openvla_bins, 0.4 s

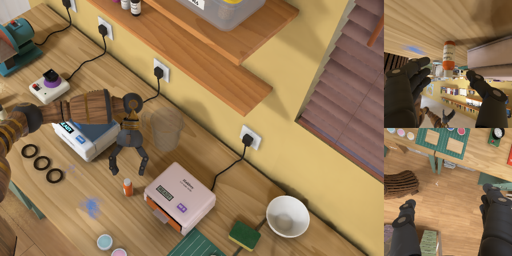R -169 618 741, 25 29 92, 91 25 -33, 126, tips 0 -75 145, 23 74 147, 0 74 147, -23 74 147. L -223 147 1509, -7 99 10, 100 7 2, 71, tips 0 46 145, 23 -42 147, 0 -42 147, -23 -42 147. Camera 1441, 6 -56 -83

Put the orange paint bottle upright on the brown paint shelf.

128 128 128 128 128 128 255 128 128 128 128 128 128 128 128 128 128 128 128 124 163 138 128 127 127 119 128 125 128 128 132 128 128 132 128 128 132 128
